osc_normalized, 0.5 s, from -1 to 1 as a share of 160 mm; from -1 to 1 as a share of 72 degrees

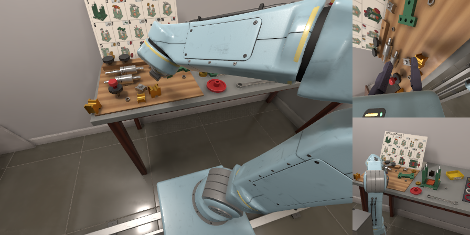R 425 112 115, 71 -3 -71, -55 -65 -53, 41. Base. Camera 14 166 377, 61 -16 -78, -25 -97 0

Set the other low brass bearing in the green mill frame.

[-0.094, 0.293, -0.193, -0.378, 0.014, 0.381, -0.14, 0.000, 0.000, 0.000]
